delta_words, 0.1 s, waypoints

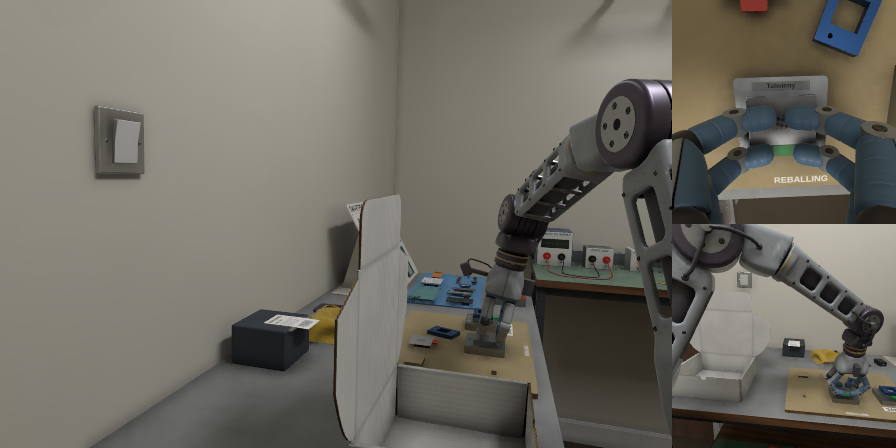R 317 324 995, -18 98 9, 32 -3 95, 6, tips 18 -13 129, 18 9 128, -18 15 131, -18 -17 130. Camera 360, 0 10 99, 100 -2 0

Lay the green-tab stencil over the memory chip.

R right 0 open 19t500492502i500510502m500505500r500497500
